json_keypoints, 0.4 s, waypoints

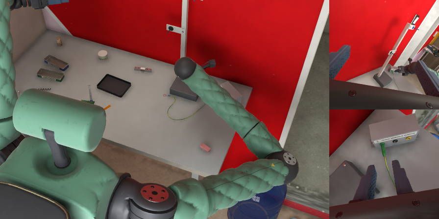R 810 -176 101, 49 -35 -80, -58 -81 0, 28. L 709 393 469, 64 -77 -7, -74 -64 20, 110. Camera -444 -505 1423, 61 26 -75, 39 -92 0
{"right": {"points": [751.5, -133.9, 196.7, 824.0, -156.3, 100.7, 796.1, -195.3, 100.7]}, "left": {"points": [633.0, 484.7, 477.1, 661.1, 351.2, 481.6, 757.9, 434.0, 455.5]}}

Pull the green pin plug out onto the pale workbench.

{"right": {"points": [796.0, -163.2, 137.2, 866.8, -188.6, 41.3, 841.4, -223.4, 41.4]}, "left": {"points": [633.0, 484.4, 477.2, 661.1, 350.9, 481.6, 757.9, 433.7, 455.7]}}
